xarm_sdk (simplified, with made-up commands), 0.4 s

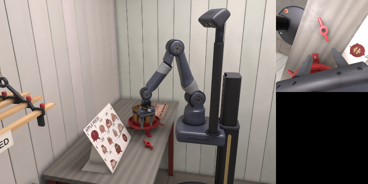R 362 137 127, 0 0 -100, 72 69 0, 58. Base. Camera 19 1513 817, 26 -92 -31, -96 -26 -3
arm.set_servo_cartesian([361.6, 136.7, 126.5, -180.0, 0.3, 133.8])
arm.set_gripper_position(452)
base.move(0.0, 0.0, 0.0)

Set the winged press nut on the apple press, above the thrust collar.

arm.set_servo_cartesian([343.0, 190.2, 59.7, -180.3, 0.0, 137.8])
base.move(0.0, 0.2, 0.0)
